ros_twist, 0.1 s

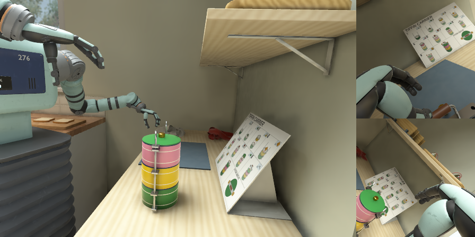R 381 -26 1267, 27 32 -91, 58 70 42, 81, tips 13 -10 103, 20 89 104, 5 90 105. L 204 585 1006, 34 -24 -91, -91 -33 -26, 34, tips 12 -16 104, 20 -63 106, 6 -63 105. Base. Camera 768 -348 1259, -39 90 -19, 91 41 4

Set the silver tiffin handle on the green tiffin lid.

right_twist: {linear: {x: 0.000, y: 0.000, z: 0.000}, angular: {x: 0.00, y: 0.00, z: 0.00}}
right_gripper: {position: 0.081}
right_thumb: {thumb_x: 0.000, thumb_y: 0.000, thumb_z: 0.000}
right_index: {index_x: 0.000, index_y: 0.000, index_z: 0.000}
right_middle: {middle_x: 0.000, middle_y: 0.000, middle_z: 0.000}
left_twist: {linear: {x: 0.058, y: -0.048, z: -0.108}, angular: {x: 0.00, y: 0.00, z: 0.00}}
left_gripper: {position: 0.034}
left_thumb: {thumb_x: 0.000, thumb_y: 0.000, thumb_z: 0.000}
left_index: {index_x: 0.000, index_y: 0.000, index_z: 0.000}
left_middle: {middle_x: 0.000, middle_y: 0.000, middle_z: 0.000}
cmd_vel: {linear: {x: 0.000, y: 0.000}, angular: {z: 0.00}}
